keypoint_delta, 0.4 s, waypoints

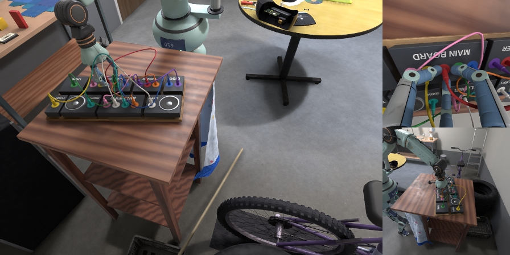R -347 547 693, 15 99 -9, 80 -17 -57, 21, tips 0 -19 147, 16 9 147, -16 9 147. Base. Camera 1478, -4 77 63, 100 5 0

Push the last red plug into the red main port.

R490494509521497484511492488t500500500i500500500m500500500 B500500500
